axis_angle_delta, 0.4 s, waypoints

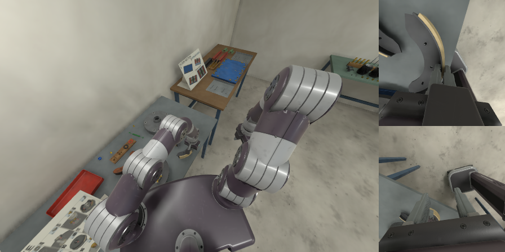R 263 -361 311, 0 0 -100, -100 8 0, 54. L 398 -138 83, 0 0 -100, -70 -71 0, 9. Base. Camera 14 -21 915, 57 -14 -81, -25 -97 0

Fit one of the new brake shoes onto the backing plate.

right position: -0.1 0.0 0.0; rotation: -0.60 -0.80 0.01 0.1
left position: -0.2 7.0 4.0; rotation: 0.01 -0.01 1.00 27.8; gripper: 0.0
base: 0.0 0.0 0.0
